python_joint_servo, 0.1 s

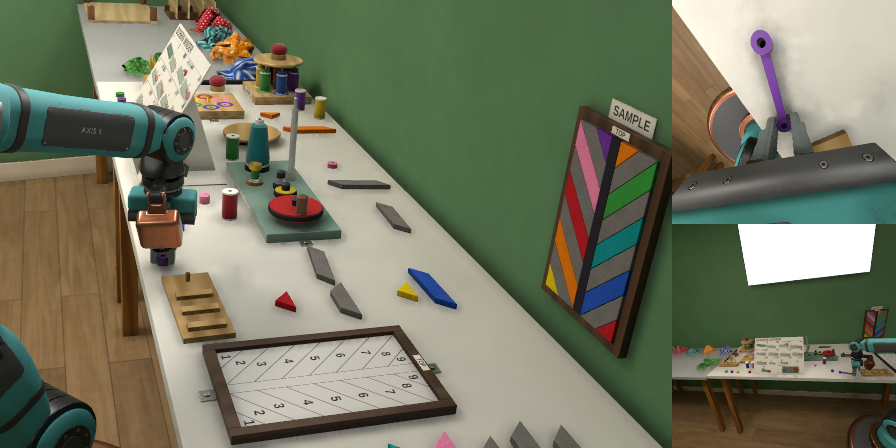R joints -22 -29 136 0 73 146, 327 109 18, 0 1 -100, 83 -56 0, 19. Base. Camera -262 -1081 690, 58 71 -41, 80 -60 8
arm.servo_j([-0.383, -0.509, 2.381, 0.005, 1.268, 2.541])
arm.gripper.move(0.019)
base.move(0.000, 0.000, 0.000)

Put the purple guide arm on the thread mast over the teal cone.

arm.servo_j([-0.383, -0.511, 2.312, 0.005, 1.340, 2.516])
arm.gripper.move(0.000)
